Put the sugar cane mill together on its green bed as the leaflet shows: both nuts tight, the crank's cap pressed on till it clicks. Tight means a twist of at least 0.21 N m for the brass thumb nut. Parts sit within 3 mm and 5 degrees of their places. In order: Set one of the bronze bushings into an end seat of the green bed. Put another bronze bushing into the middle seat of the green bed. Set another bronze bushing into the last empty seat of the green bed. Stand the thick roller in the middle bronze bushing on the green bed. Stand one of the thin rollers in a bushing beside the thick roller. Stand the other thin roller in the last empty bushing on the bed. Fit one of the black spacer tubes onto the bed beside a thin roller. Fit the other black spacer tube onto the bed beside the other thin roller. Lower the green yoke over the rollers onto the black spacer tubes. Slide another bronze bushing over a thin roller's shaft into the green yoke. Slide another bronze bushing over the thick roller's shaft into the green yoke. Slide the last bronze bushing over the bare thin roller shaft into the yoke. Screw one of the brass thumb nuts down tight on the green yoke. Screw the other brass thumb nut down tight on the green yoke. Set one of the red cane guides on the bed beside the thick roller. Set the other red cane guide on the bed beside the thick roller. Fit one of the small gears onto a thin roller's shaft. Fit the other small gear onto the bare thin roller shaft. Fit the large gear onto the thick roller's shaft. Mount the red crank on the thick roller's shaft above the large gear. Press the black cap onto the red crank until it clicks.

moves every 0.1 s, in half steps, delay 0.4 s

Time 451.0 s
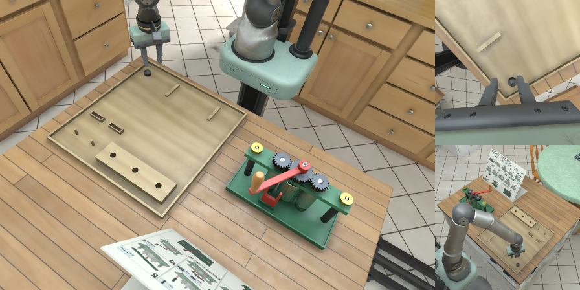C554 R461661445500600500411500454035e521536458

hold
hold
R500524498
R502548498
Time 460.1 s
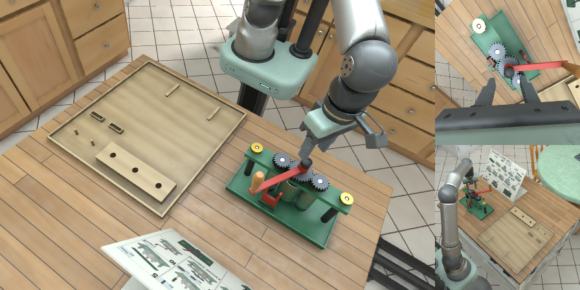C554 R565623341500600500411500454045e556545429

hold
hold
hold
hold
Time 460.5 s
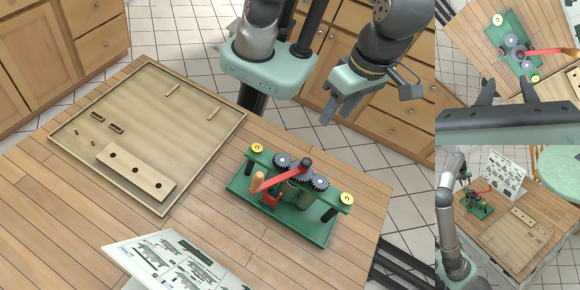C554 R571607350500600499411500454045e556539438

hold
hold
hold
hold
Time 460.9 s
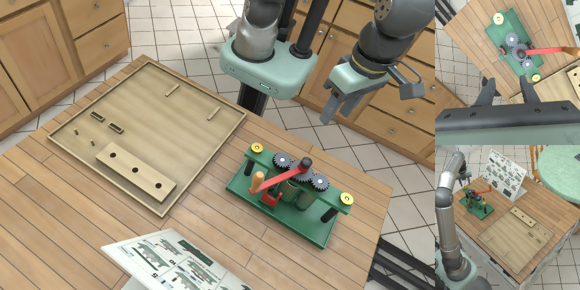C554 R571607350500600500411500454045e556539439

hold
hold
hold
hold
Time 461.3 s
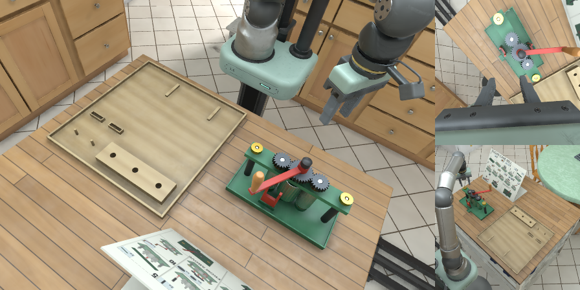C554 R571607350500600500411500454045e556539438

hold
hold
hold
hold
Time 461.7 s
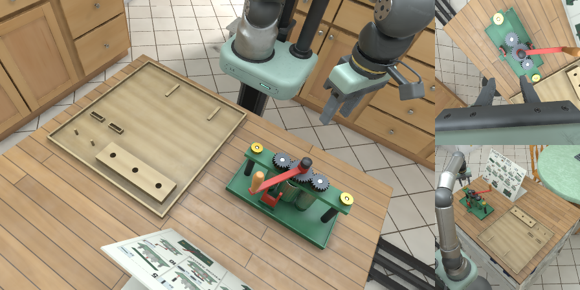C554 R571607350500600500411500454045e556539438

done
